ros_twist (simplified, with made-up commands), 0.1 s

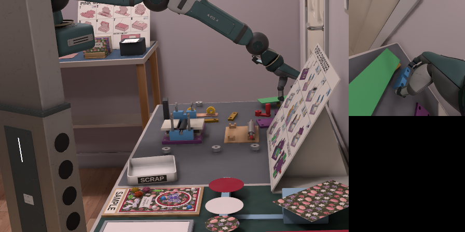R 487 -640 27, -7 -9 -99, 66 -75 2, 42, tips 15 8 124, 16 87 126, 6 43 69. Base. Camera -1229 -1466 591, 75 59 -30, 59 -80 -8

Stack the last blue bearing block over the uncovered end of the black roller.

twist: {linear: {x: 0.000, y: 0.000, z: 0.000}, angular: {x: 0.00, y: 0.00, z: 0.00}}
gripper: {position: 0.028}
thumb: {thumb_x: 0.000, thumb_y: 0.000, thumb_z: 0.000}
index: {index_x: 0.000, index_y: 0.000, index_z: 0.000}
middle: {middle_x: 0.000, middle_y: 0.000, middle_z: -0.011}
cmd_vel: {linear: {x: 0.000, y: 0.000}, angular: {z: 0.00}}
